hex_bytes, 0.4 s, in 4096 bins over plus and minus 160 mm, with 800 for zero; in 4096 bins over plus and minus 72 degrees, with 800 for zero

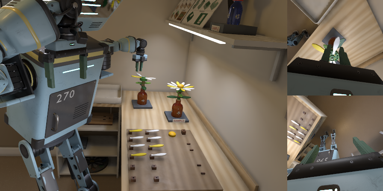R -211 213 640, 0 100 0, -52 0 -85, 110. L -4 453 1709, -1 100 0, 78 1 62, 26. Base. Camera 733, 3 36 93, 100 -7 0

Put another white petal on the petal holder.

8008008008008008000006C07477C3800800800C2A800800800
